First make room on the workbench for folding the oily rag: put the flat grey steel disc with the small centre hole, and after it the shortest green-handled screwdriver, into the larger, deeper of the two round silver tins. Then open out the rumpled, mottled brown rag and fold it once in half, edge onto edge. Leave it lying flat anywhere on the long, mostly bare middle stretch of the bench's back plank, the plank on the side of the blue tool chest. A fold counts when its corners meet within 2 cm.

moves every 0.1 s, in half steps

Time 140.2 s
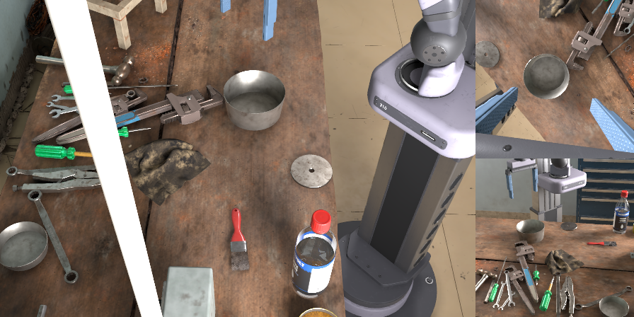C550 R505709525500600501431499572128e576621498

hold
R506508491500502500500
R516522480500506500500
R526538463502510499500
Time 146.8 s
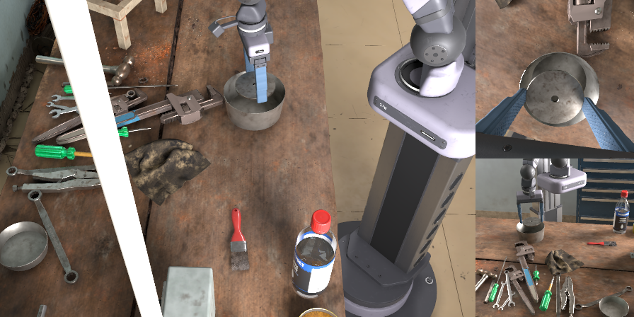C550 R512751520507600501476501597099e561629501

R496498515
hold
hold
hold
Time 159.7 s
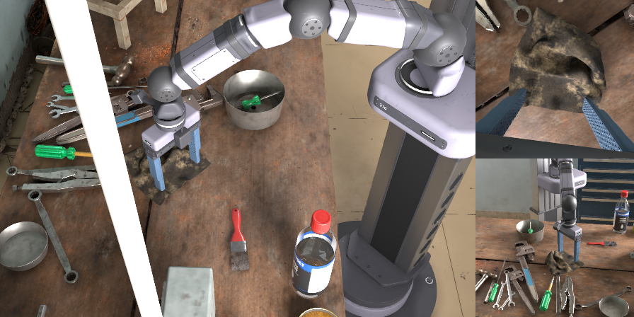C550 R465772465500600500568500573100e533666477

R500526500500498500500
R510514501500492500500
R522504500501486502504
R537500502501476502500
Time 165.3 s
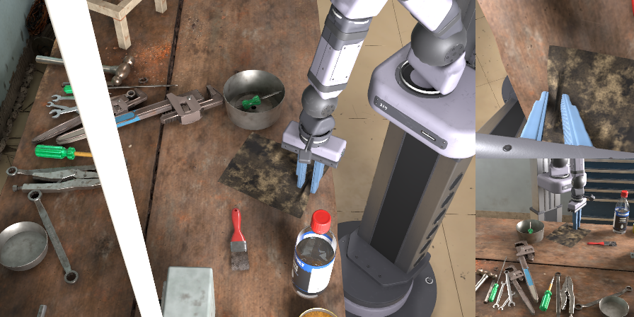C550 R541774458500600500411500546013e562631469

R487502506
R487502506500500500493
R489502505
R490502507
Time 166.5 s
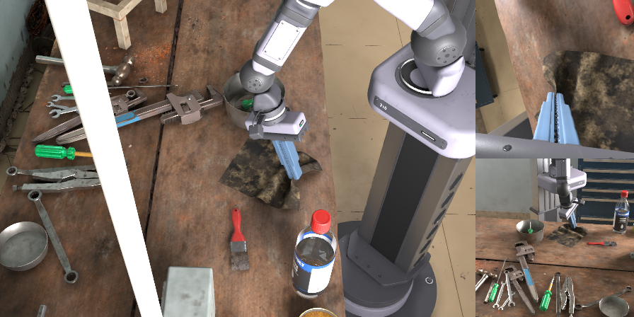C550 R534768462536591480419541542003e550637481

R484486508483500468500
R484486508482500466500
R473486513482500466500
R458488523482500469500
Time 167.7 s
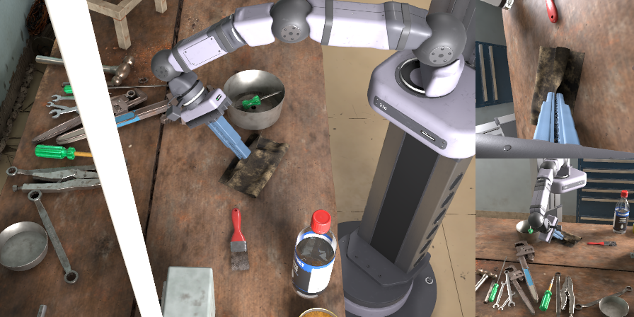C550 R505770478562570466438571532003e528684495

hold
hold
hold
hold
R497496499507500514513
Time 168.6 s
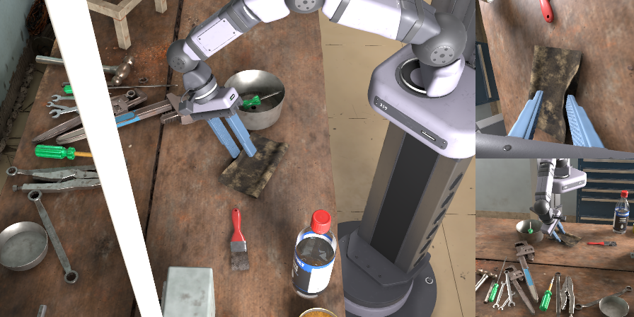C550 R505768478545586475424551540042e534661492

R497492502519500533514
R497488502519500533500
R497482502517500532520
R498466501517500532500
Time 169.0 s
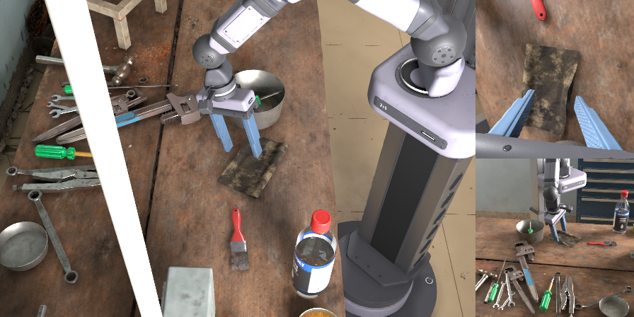C550 R504766478522597488414525545076e544644488

R506450506518500531500
R532452522516500528500
R552466538512500521500
R542482530507500510500
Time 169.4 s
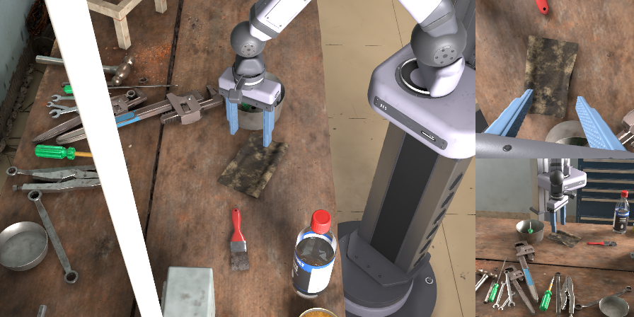C550 R510756482501600499411501546076e560629486

hold
hold
hold
R512520507500500500485
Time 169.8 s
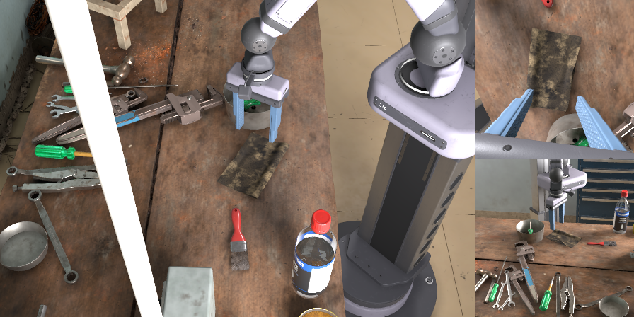C550 R511755484500600500411500546076e562627486

R521540513500500500466
R523554516
R521556517
R515550512
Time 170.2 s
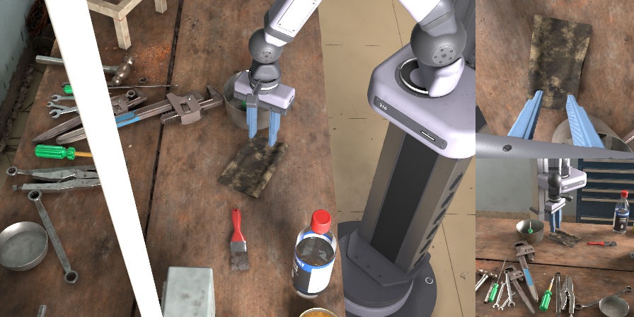C550 R516766487500600500411500546042e558630488

R508540504
R501534502
R503530501501502502500
R517518503500506500500
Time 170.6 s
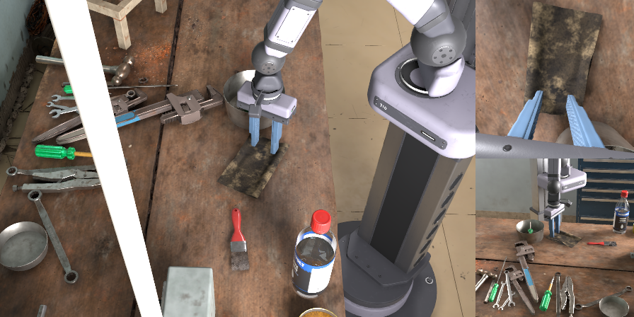C550 R517774487500600500412500547042e553635488

R532506505500512500500
R547500512500516500500
R554500520500520500500
R550502529500520500500
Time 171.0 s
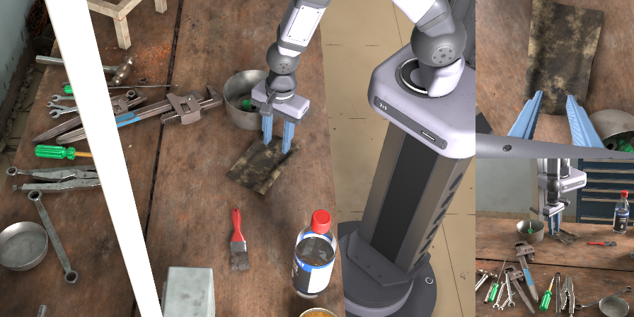C550 R526774490500600500417500556042e555632489

R545502535502516499500
R541502540501514497500
R538502542500512500500
R531502539500510500500
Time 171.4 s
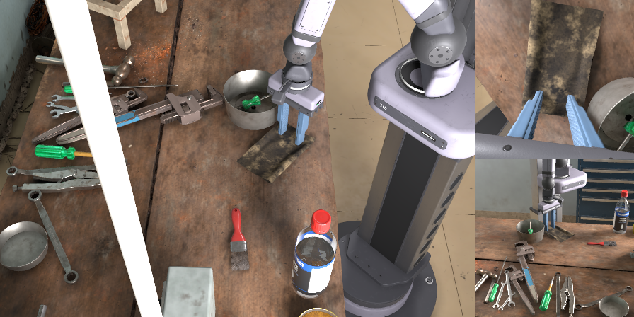C550 R535774498499600500424500565042e558630495

R525502531
R514502517502502499500
hold
R501502502
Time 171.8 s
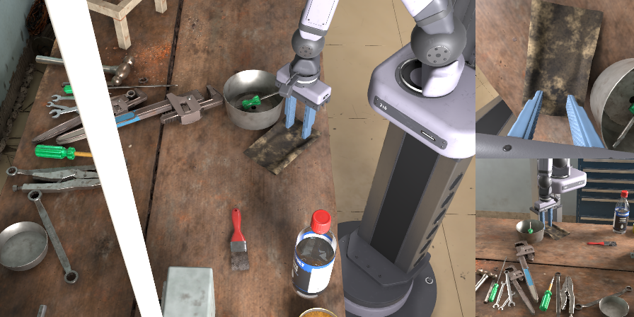C550 R538774502499600500426500567042e560630497

hold
R498498501
R498482501
R497460499
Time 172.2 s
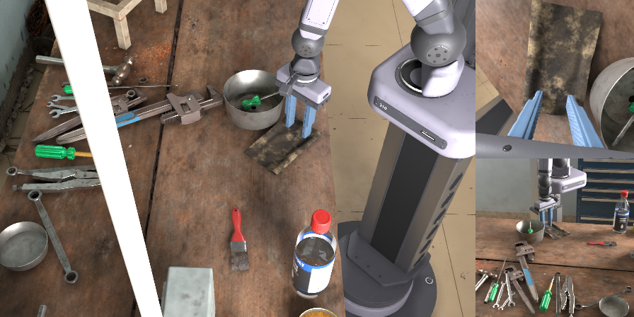C550 R538773502500600500426500567042e561629497

R500432500
R499412498499500498522
R493402490
R486402483500500500540
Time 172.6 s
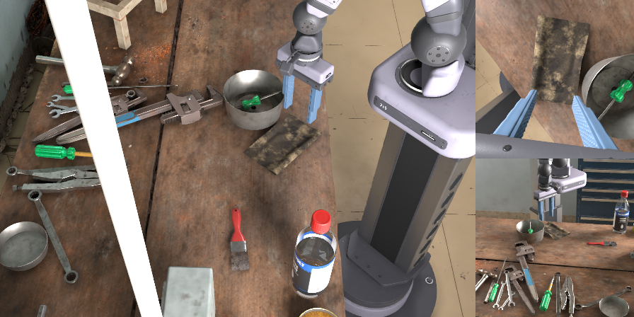C550 R538755502500600500426500567064e578620493

R477408472500500500540
R472416466499500498538
R476436471
R484456479
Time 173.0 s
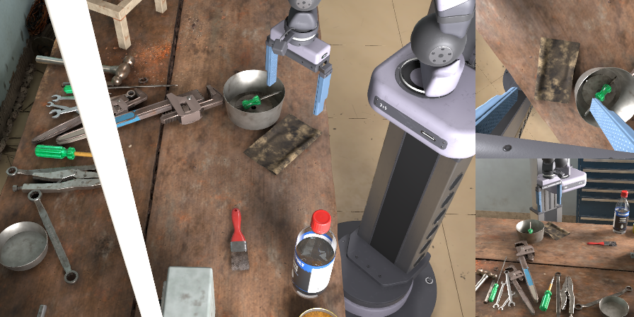C550 R533738496500600500426500567128e590617490

R491478489
hold
hold
hold
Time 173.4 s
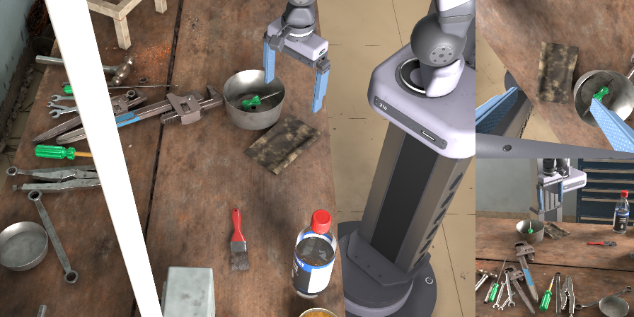C550 R531735494500600500426500567128e591617490

R500500500
hold
hold
hold
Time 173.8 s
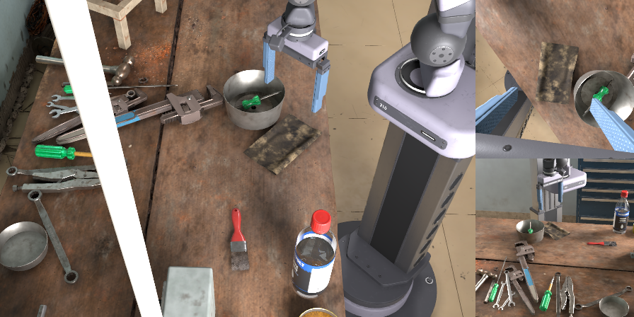C550 R531735494500600500426500567128e591617490

hold
hold
hold
hold
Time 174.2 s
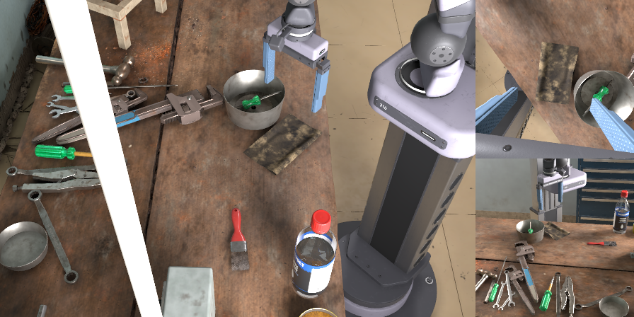C550 R532735494500600500426500567128e591617490

done
